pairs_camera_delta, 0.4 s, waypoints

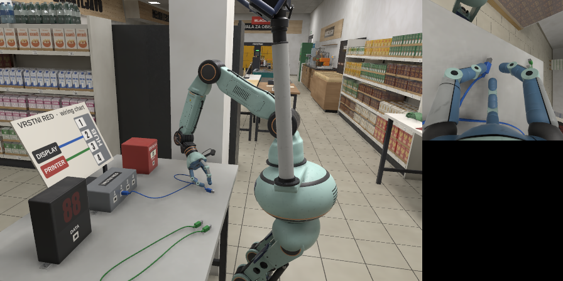R -20 182 1328, 44 77 -45, -53 -18 -83, 27, tips 0 -21 146, 19 11 147, -19 11 146. Base. Camera 599, 2 -96 -29

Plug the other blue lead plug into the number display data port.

position x=+6 y=+24 z=-5 rotation rx=+0.0 ry=-0.8 rz=-0.2 grip=+1 thumb thumb_x=+0 thumb_y=+0 thumb_z=+0 middle middle_x=+0 middle_y=+0 middle_z=+0 | base forward=+0 left=+0 turn_left=+0.0
